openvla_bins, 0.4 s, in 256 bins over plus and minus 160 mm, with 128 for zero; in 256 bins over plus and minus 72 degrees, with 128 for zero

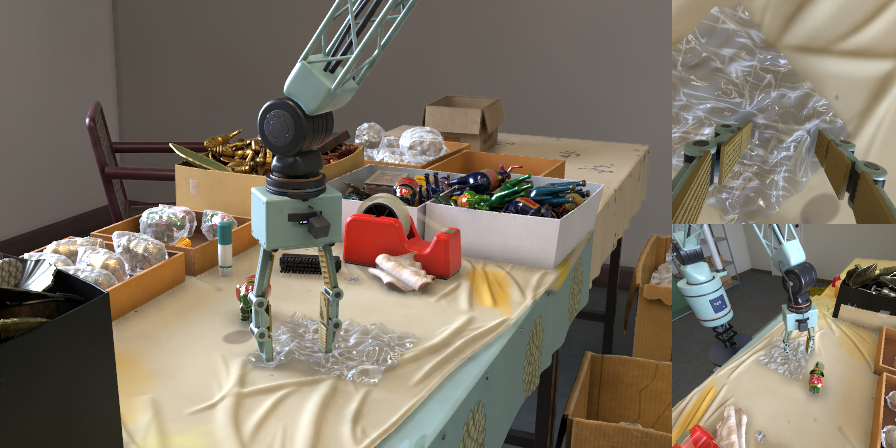R -62 180 1446, -1 96 28, -93 9 -35, 84. Camera 582, 1 -96 -27

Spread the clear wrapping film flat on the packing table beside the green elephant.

105 142 77 128 122 126 122
